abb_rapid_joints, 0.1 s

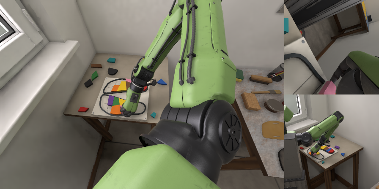R joints -51 124 129 17 -1, 338 -198 41, 47 27 -84, -62 77 -10, 22, tips 14 21 124, 15 73 126, 7 44 70, -10 40 63. Torso joints 623. Base. Head -49 56. Camera 97 -54 567, 37 -43 -82, -75 -66 0
MoveAbsJ [-50.6,124.5,128.8,16.7,-0.8], vmax, fine, tool0;
g_MoveTo 22.4;
Set_thumb [13.9,21.1,124.3];
Set_index [15.0,73.0,125.6];
Set_middle [6.6,44.0,70.1];
Set_ring [-10.0,40.4,62.9];
Set_torso [623.0];
Set_base [0.0,0.0,0.0];
Set_head [-48.7,55.5];

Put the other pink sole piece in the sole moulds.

MoveAbsJ [-50.1,124.6,128.7,16.9,-0.5], vmax, fine, tool0;
g_MoveTo 7.8;
Set_thumb [13.9,24.1,123.8];
Set_index [15.3,69.8,125.3];
Set_middle [6.6,44.0,69.9];
Set_ring [-10.0,40.4,63.3];
